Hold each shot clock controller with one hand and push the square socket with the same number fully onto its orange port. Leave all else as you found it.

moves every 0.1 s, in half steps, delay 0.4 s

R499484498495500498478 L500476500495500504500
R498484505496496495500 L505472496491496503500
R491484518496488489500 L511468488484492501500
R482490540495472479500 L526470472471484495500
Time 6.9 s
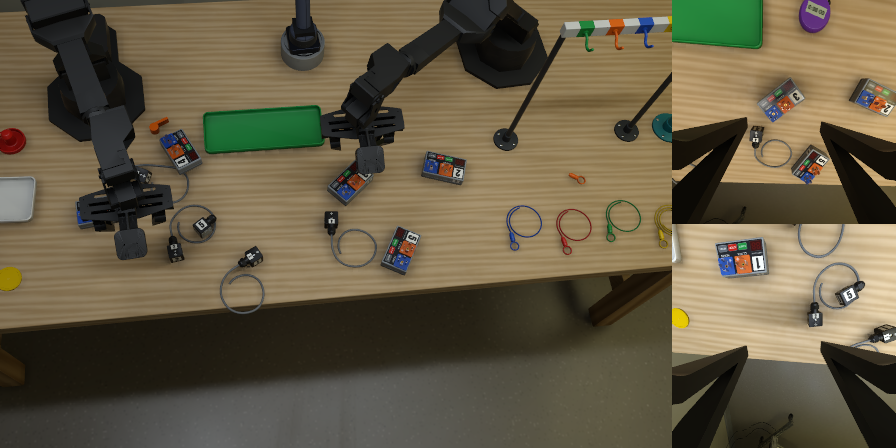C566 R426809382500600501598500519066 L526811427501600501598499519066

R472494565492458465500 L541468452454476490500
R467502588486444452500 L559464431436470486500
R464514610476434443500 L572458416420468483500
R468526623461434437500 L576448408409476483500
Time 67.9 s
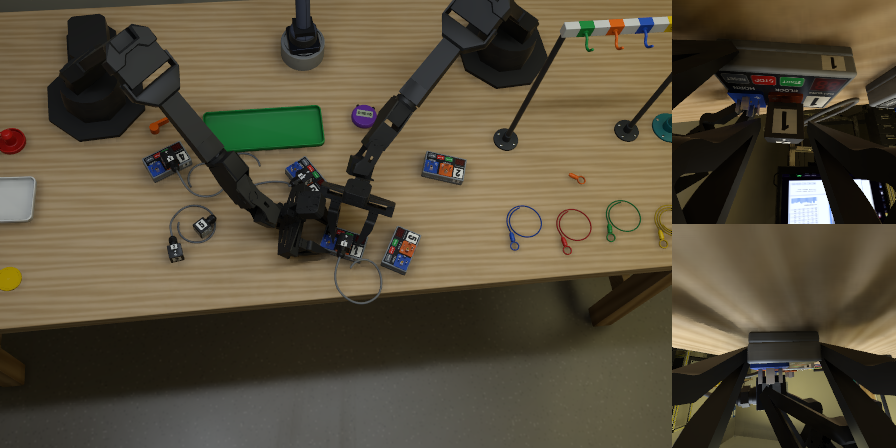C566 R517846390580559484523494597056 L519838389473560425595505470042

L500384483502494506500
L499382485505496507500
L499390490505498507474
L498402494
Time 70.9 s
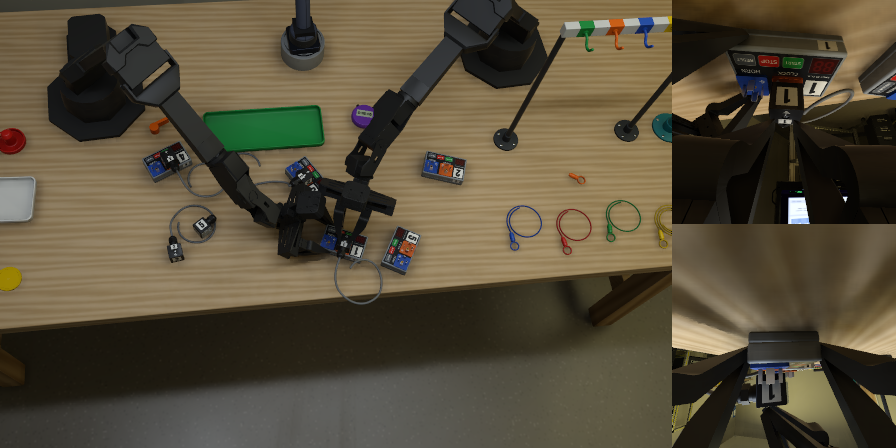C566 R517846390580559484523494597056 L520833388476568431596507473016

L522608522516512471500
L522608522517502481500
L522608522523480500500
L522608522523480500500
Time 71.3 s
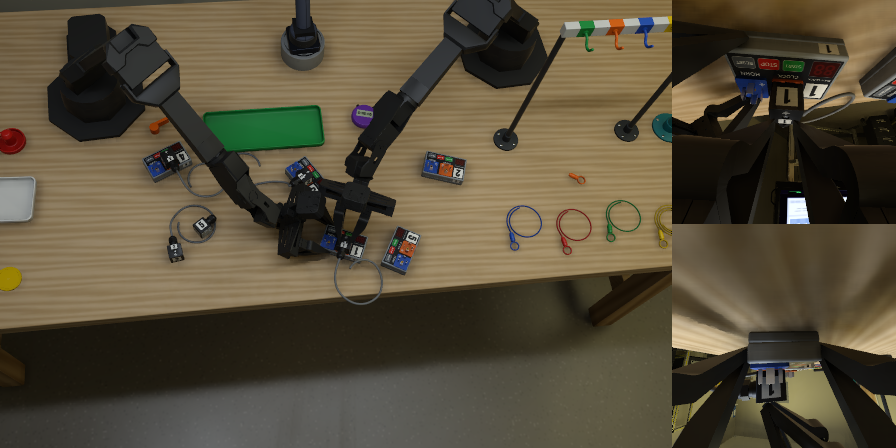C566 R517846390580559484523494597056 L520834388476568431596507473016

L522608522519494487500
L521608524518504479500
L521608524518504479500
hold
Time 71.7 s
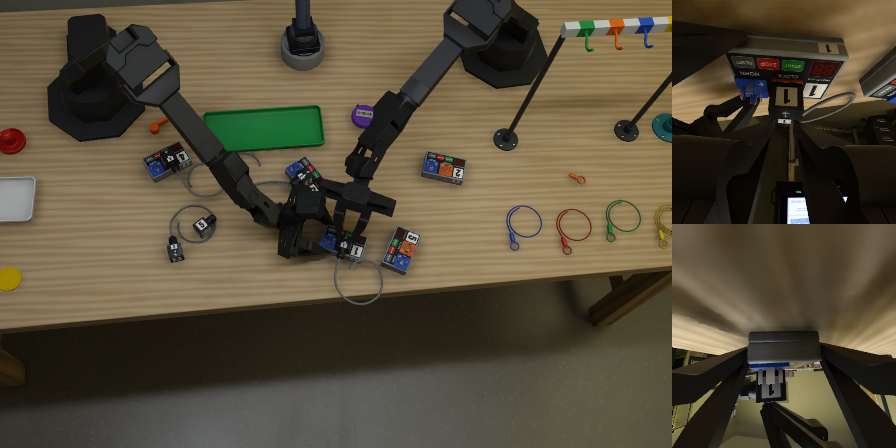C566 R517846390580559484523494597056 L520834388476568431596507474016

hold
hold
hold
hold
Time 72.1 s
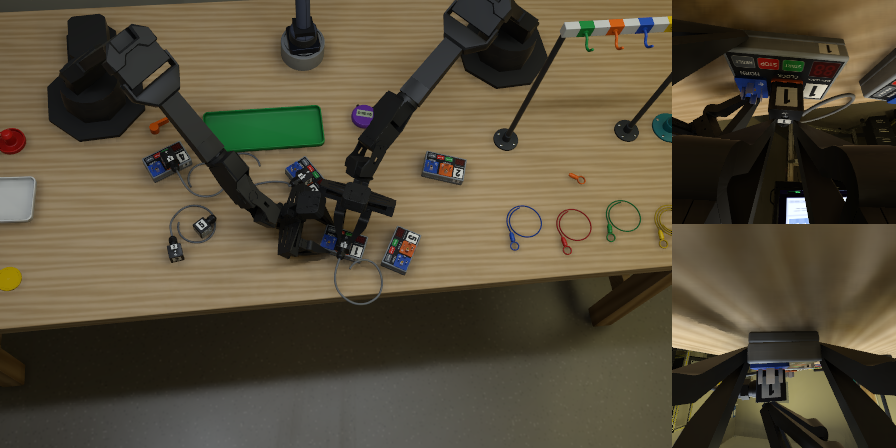C566 R517846390580559484523494597056 L520834388476568431596505472016

L509518514505498496500
L502440506495500504500
L514412510494502506500
R502492499 L532400514495502504540
R508454497494498496500 L561392517495506504540
R513410494492498490500 L594400521499508503540
R511374490492498488500 L624422529503510501537
R507338485490498484500 L641440534503510503500
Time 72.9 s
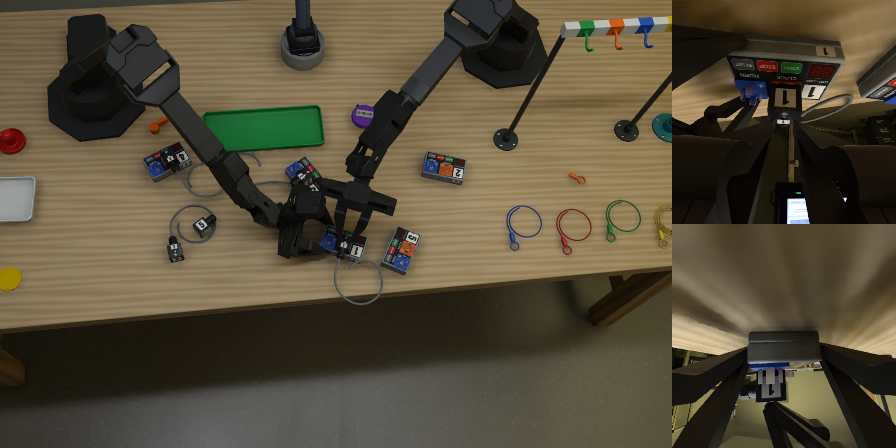C566 R517846390580558484523494597056 L521834389477569432596504472016

R498302477486496484500 L639458535501506504500
R482288472485492486500 L622474530499504504500
R460290465484490491500 L590494522499502504500
R437302458482490496500 L558508514499502503500
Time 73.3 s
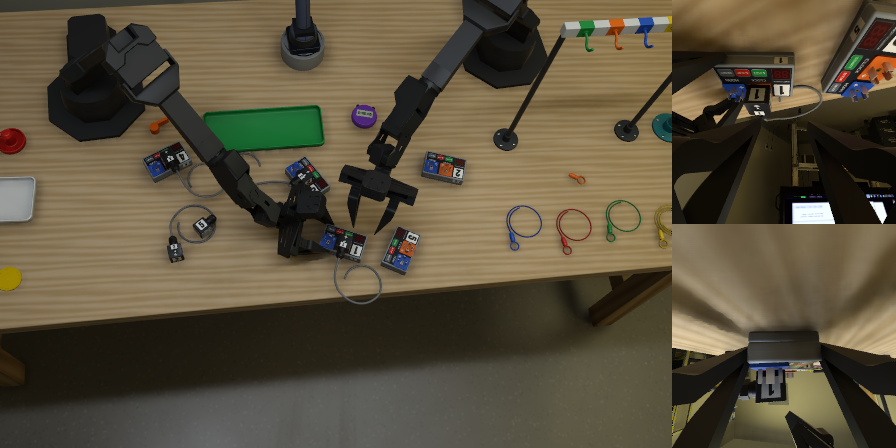C566 R517845391579560485523493597056 L532828393475572435594502466047

R408332447482490502500 L531508504499500503500
R386368440481490507500 L515500499
R362412438482490510500 L505490496497500503500
R346444441485488512500
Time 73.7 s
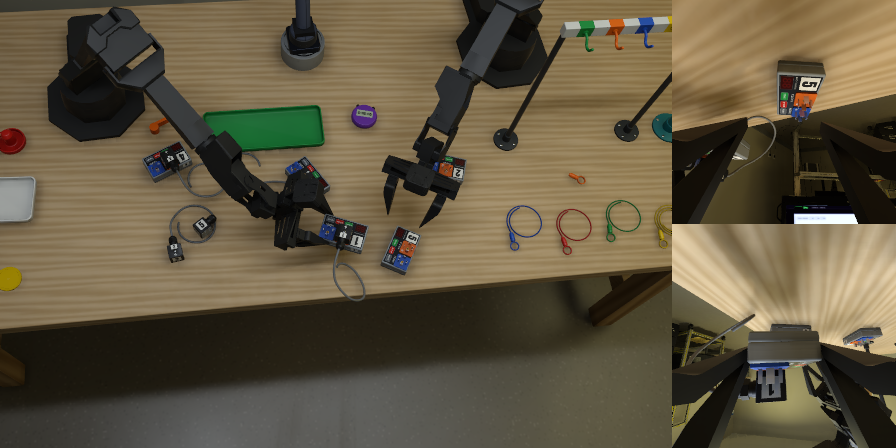C566 R515825388581558487520494598056 L552830399474576440593502463066

R336460449487488511500
R331468459491486510500
R328466468491486505500 L501486496
R327464477491486505500
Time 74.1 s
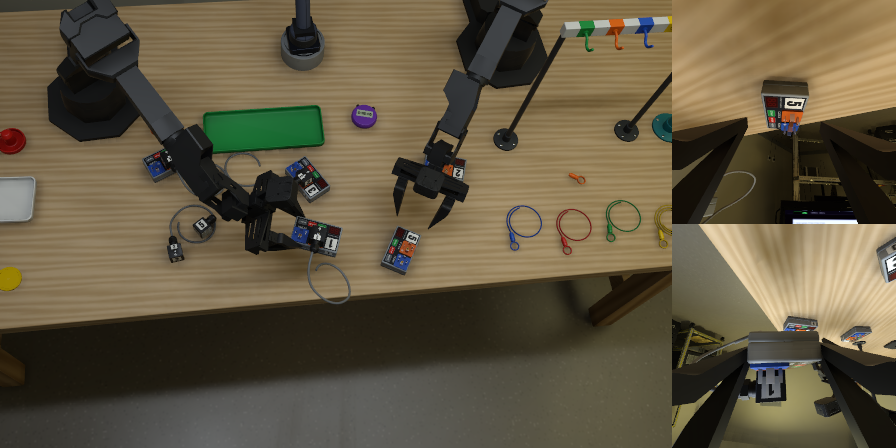C566 R499813380577563490514499599056 L556834400474577441593503462066

R327462488492486503500
R328460498492484501500
R328458511493484498500
R328456523492484496500
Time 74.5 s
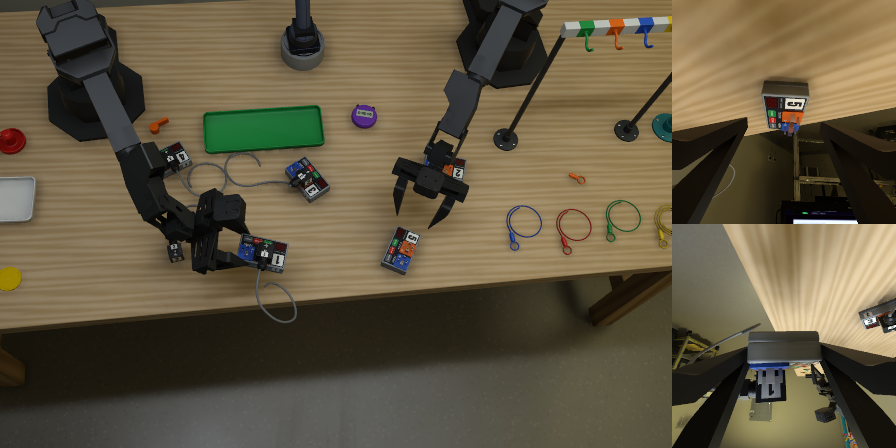C566 R474815372572569495505502600056 L556834400474577441593503462066

R330454535494486494500
R332452547495486491500
R336452559494486489500
R341456567494486487500 L501486496
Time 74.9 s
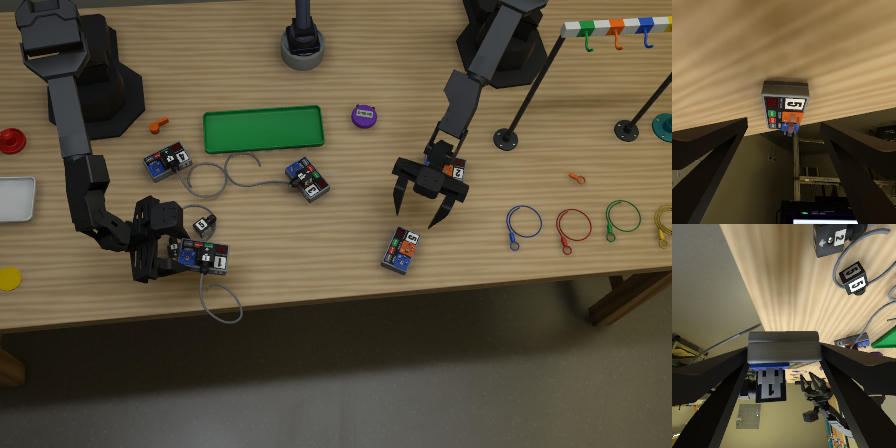C566 R447816371571571502496501600056 L556834400474577441593503462066

R355478569497488484500
R370506566500490483500
R392542561500494483500
R413576553499498485500
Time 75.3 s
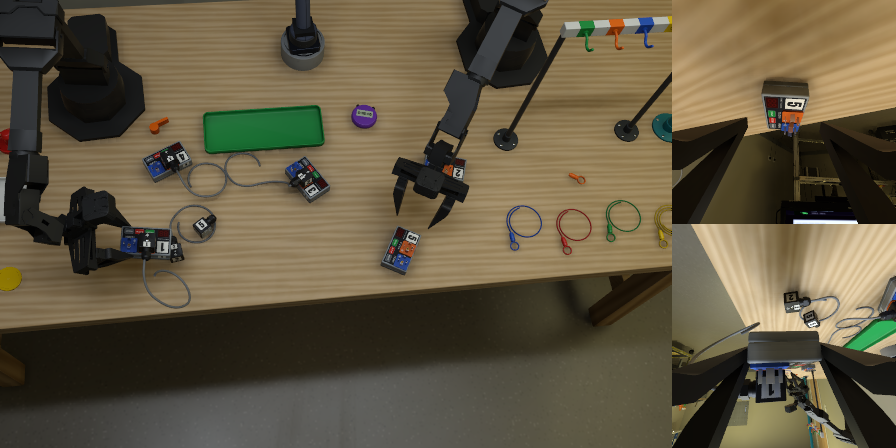C566 R421814377573568509487501599056 L556834400474577441593503462066

R435606546502500489500
R454616537
R471612527
R483600519501502497500
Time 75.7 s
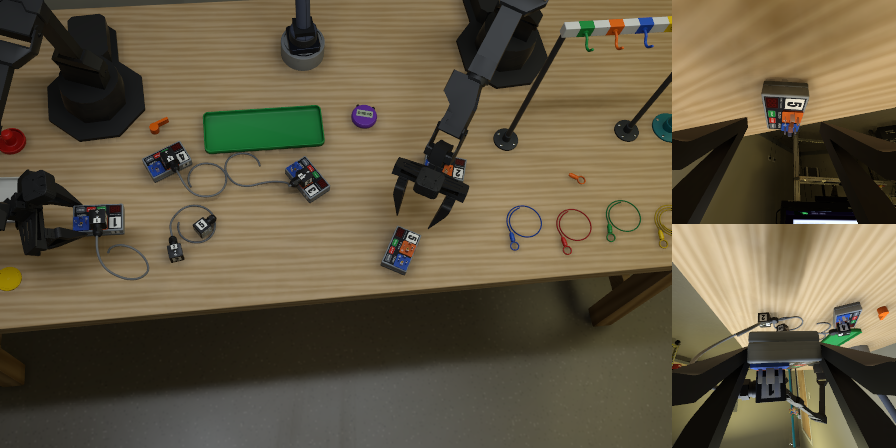C566 R399816386577562514481502598056 L556834400474577441593503462066

R491582511
R498564505
R499544503
R500528500
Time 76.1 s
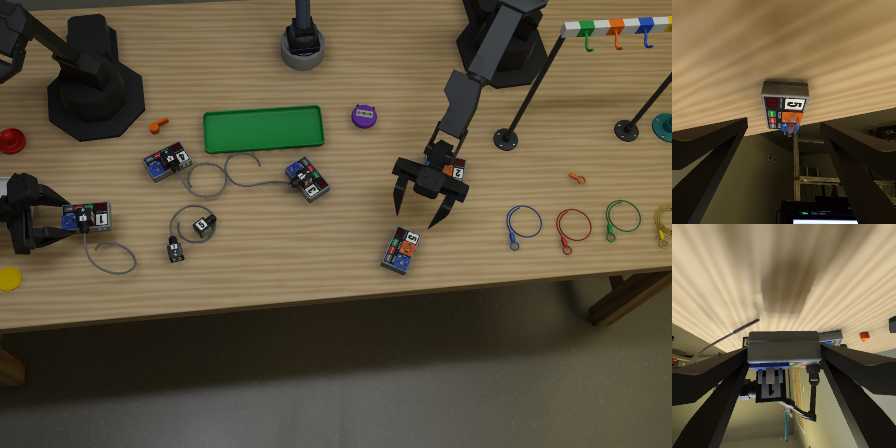C566 R391833393580558515480502598056 L556834400474577441593503462066

hold
hold
hold
hold
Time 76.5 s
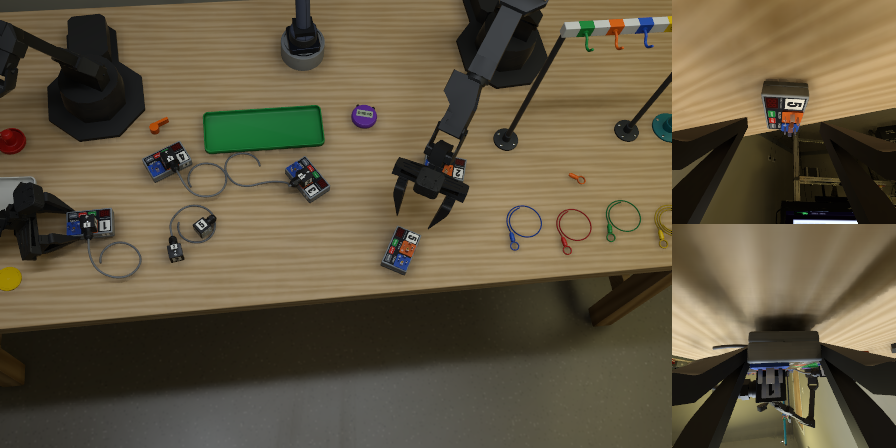C566 R390844394580558515480502598056 L556834400474577441593503462066

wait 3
R500492494496502499510
R501486491
R501484491494500500500
R501484491
R499480490
R496476489
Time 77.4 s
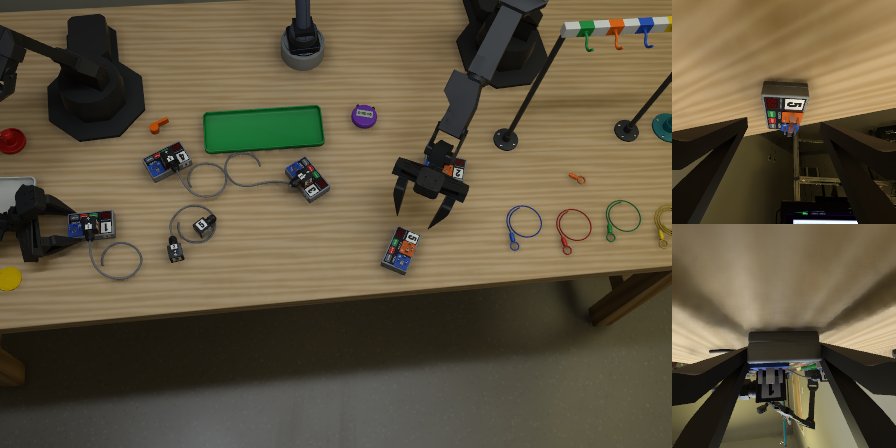C566 R390846394580558515480502598056 L556834400474577441593503462066

R491464486492500503500
R484452484491500503500
R480430484492500507500
R480406484495502510500
R497386484503504522500
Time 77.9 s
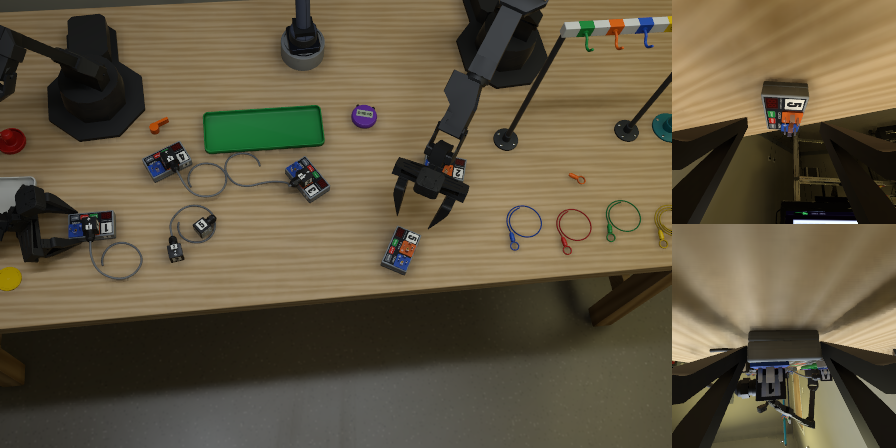C566 R390846394581557515480502598066 L556834400474577441593503462066

R521376486513508531500
R557394493521518548500
R588422497525530561500
R612462499522544571500
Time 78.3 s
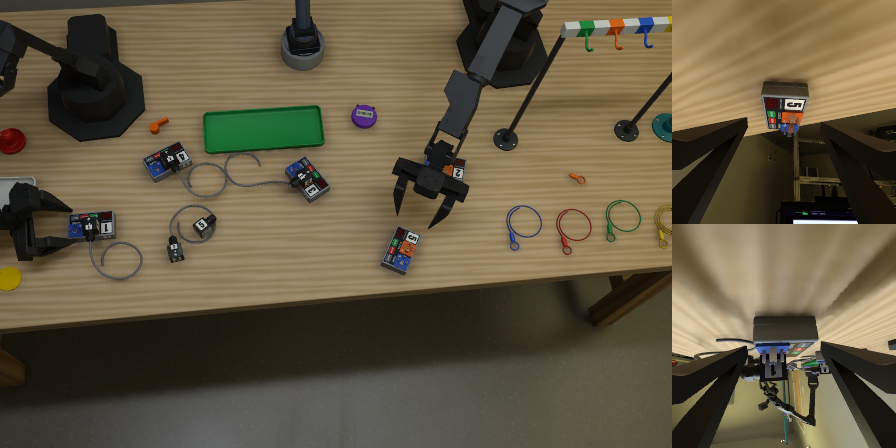C566 R388841393580558516480501598066 L556834400474577441593503462066

R626498503515556573500
R637520504500564568500
R644526505484570558500
R651516509469572540500
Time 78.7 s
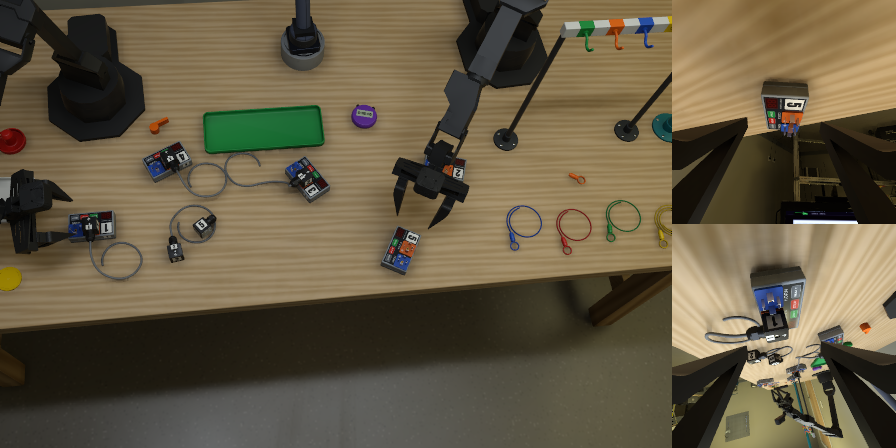C566 R394828392568571519492482598066 L556834400474577441593503462066

R656500516458570521500
R657486526454562497500
R651478533456552481500
R629488536464536474500
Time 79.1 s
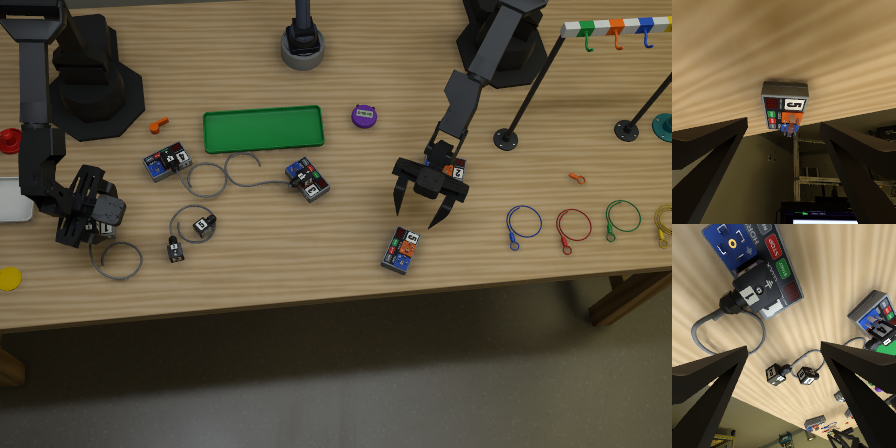C566 R414832393540591508536477590066 L556834400474577441593503462066

R603500534474524475500
R570508525483512481500
R543510513489506487500
R521508505
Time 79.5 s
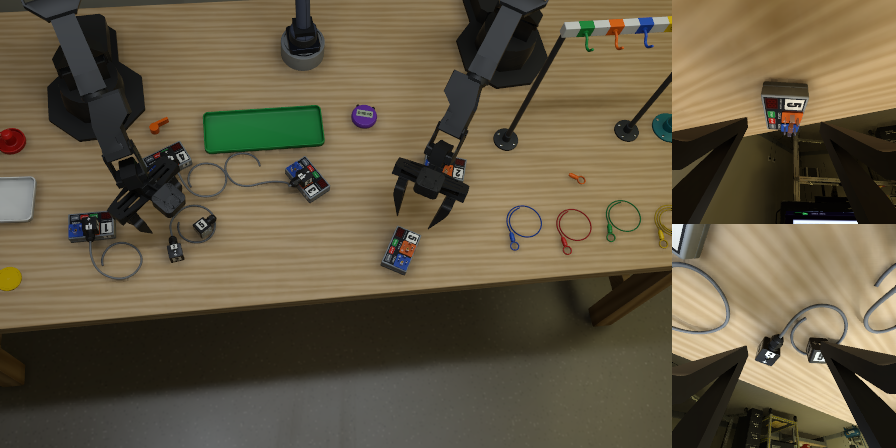C566 R437835397530593477570495572066 L556834400474577441593503462066

hold
hold
hold
hold
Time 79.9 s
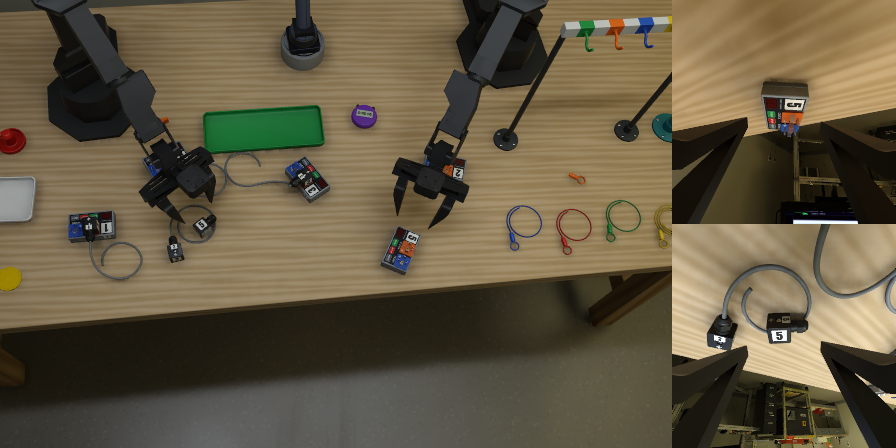C566 R450836401536586464577494564066 L556834400474577441593503462066

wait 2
R503508497 L497490491
R505516496 L493498486494500502500
R506530492 L490516478
R507542489501502502500 L486532471
R506548487 L484542472495500504500
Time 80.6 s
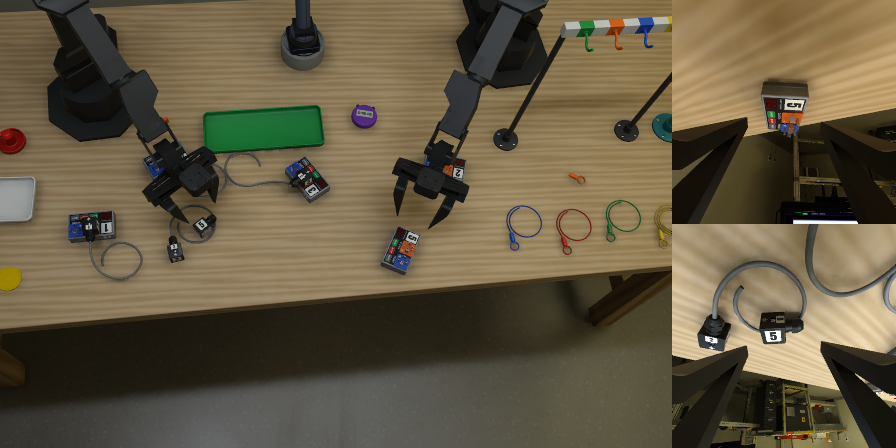C566 R451837401537585464577494564066 L556834400474577442593503462066

R506548487499502503500 L484542472
R509538489 L486532477
R507526491 L489518481
R506514494 L492504484
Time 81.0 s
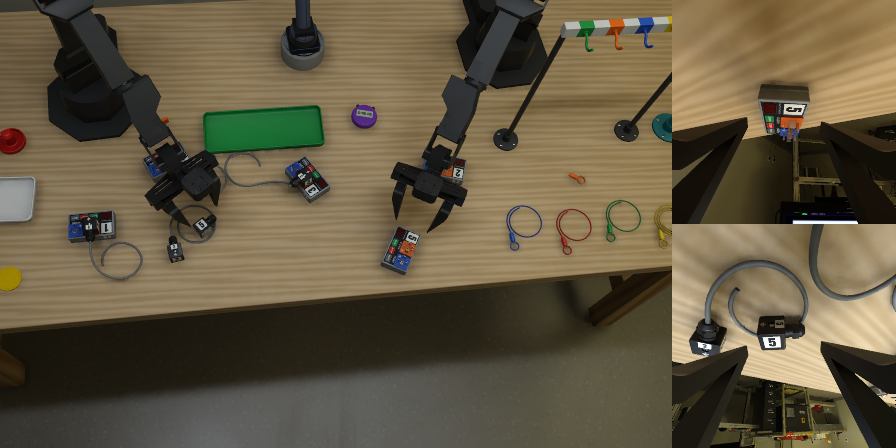C566 R452841400537586464577494564066 L555838398474576441593502462066

R505506496497500499473 L493492486495500504479
hold
hold
hold
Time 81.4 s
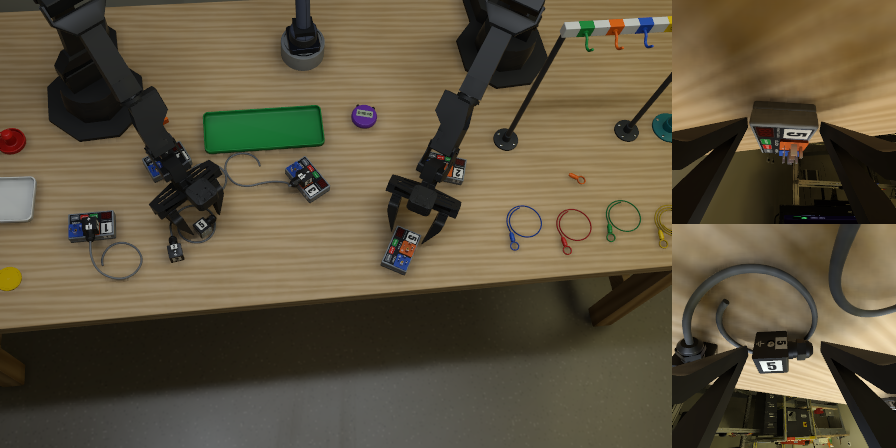C566 R452848399535586464578495563066 L554846396474576441593503463066

R502498499
hold
R504494499 L496480489
R508470493497500497500 L496454489493500505500
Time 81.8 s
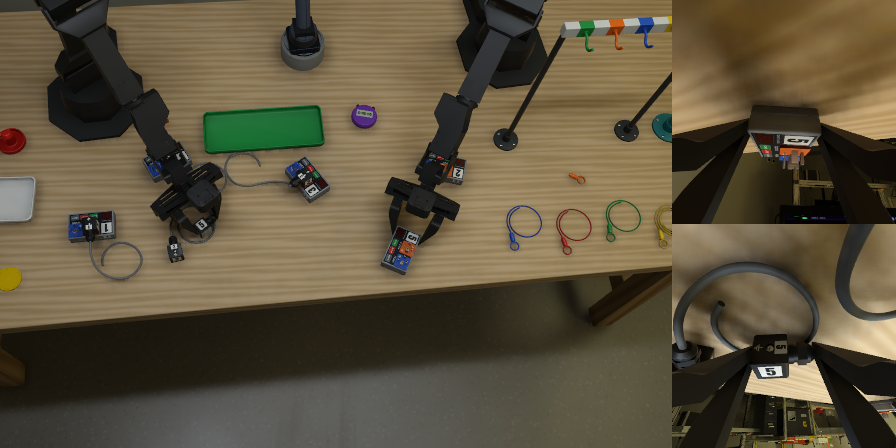C566 R453849399535586463578495563049 L553847396473576441593503462055

R513444489494500494500 L495426487491500503500
R517416488495500491500 L489404487491504503500
R520396485495504487500 L478386484490508501500
R528400484509516484500 L451398481494522496500
R538418481524530479500 L423424480499538492500
R557438474541550471500 L387446484504560492500
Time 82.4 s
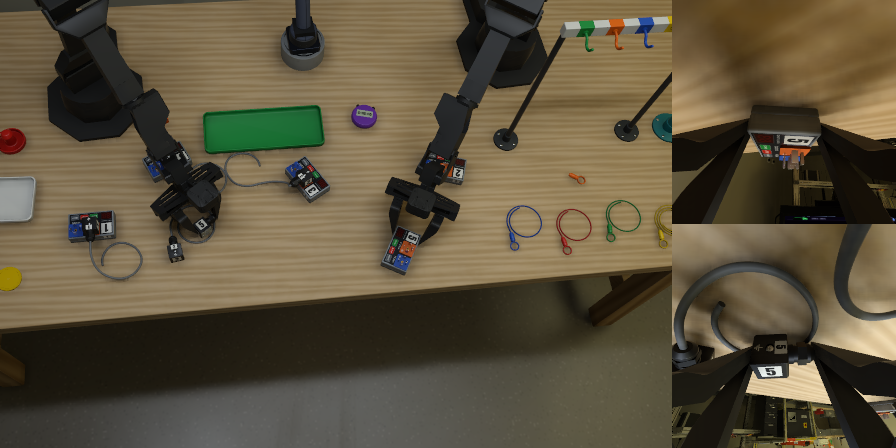C566 R452849399535587464578495563048 L554847396474577441593503462054

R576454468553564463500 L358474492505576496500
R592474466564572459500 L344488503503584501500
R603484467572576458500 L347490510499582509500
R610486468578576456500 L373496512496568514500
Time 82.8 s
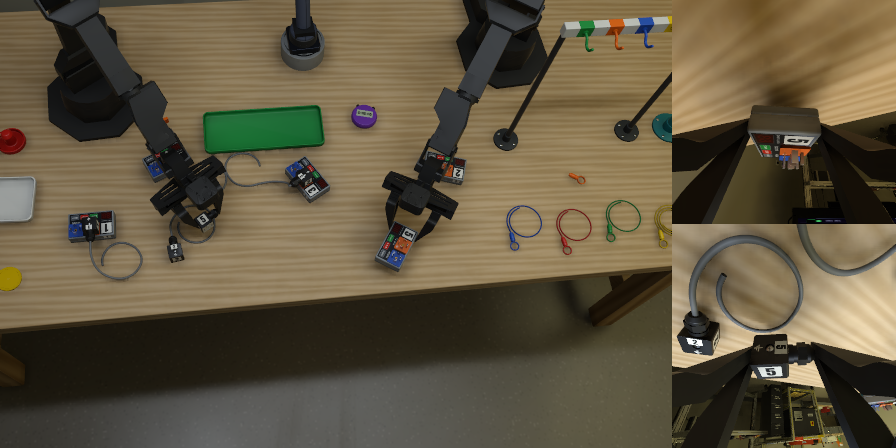C566 R455839398536587467582487556048 L549838394472578445588499453054

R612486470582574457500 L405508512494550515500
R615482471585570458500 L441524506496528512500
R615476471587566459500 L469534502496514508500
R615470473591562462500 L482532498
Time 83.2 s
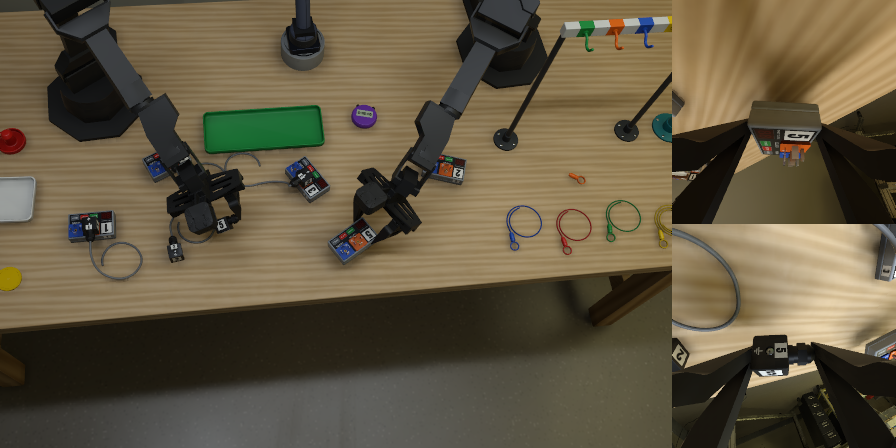C566 R468834394544588481590458514048 L528837394454581463560497420054

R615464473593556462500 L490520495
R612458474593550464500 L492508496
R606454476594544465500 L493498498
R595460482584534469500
